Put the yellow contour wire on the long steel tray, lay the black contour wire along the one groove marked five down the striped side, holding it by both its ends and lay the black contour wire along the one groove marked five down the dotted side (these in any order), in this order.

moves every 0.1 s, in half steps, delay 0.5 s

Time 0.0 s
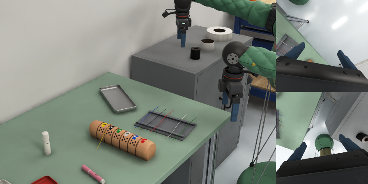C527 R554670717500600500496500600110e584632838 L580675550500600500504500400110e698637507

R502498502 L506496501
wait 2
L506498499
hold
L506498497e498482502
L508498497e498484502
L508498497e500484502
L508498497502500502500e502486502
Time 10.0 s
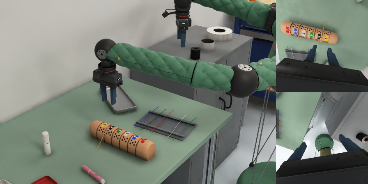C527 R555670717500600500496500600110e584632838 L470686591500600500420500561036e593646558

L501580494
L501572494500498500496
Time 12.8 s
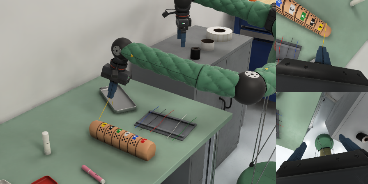C527 R554670717500600500496500600110e584632838 L471690614470595498408472529001e597651552

Re495508495 L513510605504472526500e458514558
Re495508495 L513512607506470525500e453518567
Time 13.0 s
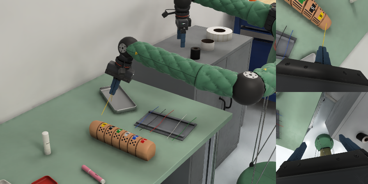C527 R554670717500600500496500600110e584632838 L472691625461592495409463519001e596651554

L515520605504470526500e450526574
Re495506495 L513536595504472526500e454534575
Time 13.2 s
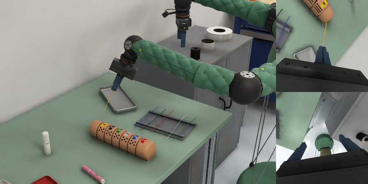C527 R555670717500600500496500600110e584632838 L473693636454589492411455509001e592653558

L512550583503474524500
L508548557503478518500
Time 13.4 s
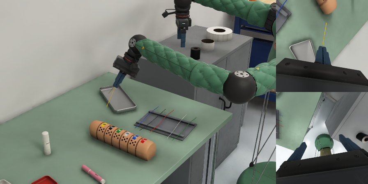C527 R554670717500600500496500600110e584632838 L474695647447584488415447500001e589653563

L505536534502486514500
L504520514501492508500
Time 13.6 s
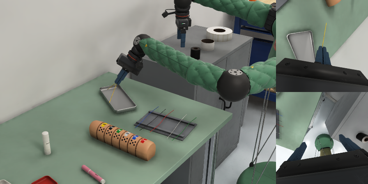C527 R554670717500600500496500600110e584632838 L475696658442579484421440490001e585655569

hold
R504496497
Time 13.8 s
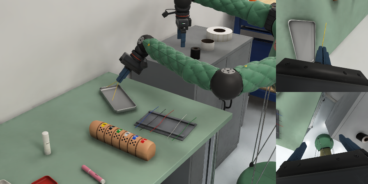C527 R554670717500600500496500600110e584632838 L476701668436574478428433481001e581658576

hold
L502496500
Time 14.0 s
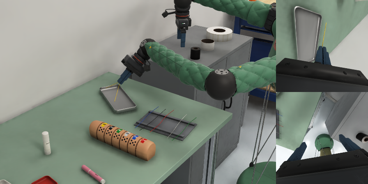C527 R554670717500600500496500600110e584632838 L477706674434570474434429476001e579662580

hold
L502498498
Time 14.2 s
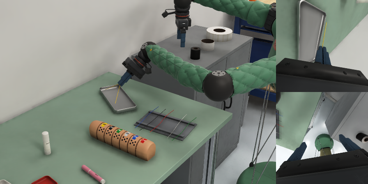C527 R554670717500600500496500600110e584632838 L477708675433569473436428474001e578662581

L501498494
hold
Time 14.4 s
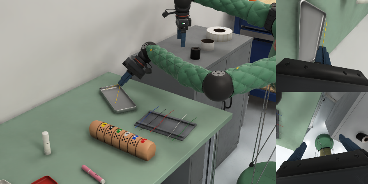C527 R555670717500600500496500600110e584632838 L477708675433569473436428474001e578662581

L502496498
hold
hold
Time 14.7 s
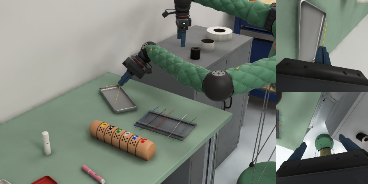C527 R554670717500600500496500600110e584632838 L477708675433569473436428474001e578662581

L504514499
L506532501
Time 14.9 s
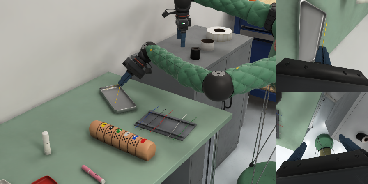C527 R554670717500600500496500600110e584632838 L477708674433569473436428474001e578662580

L506538501
L504530499500500500529
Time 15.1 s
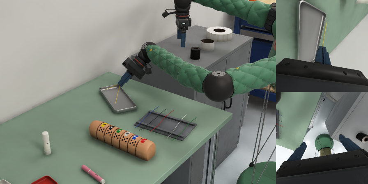C527 R554670717500600500496500600110e584632838 L477708674433569473436428474001e578662580

L504516497
hold
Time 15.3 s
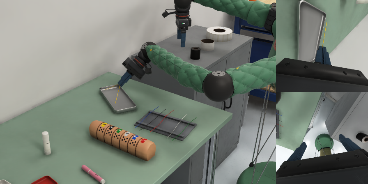C527 R554670717500600500496500600110e584632838 L477709674433569473436428474001e578663580

hold
L502496500
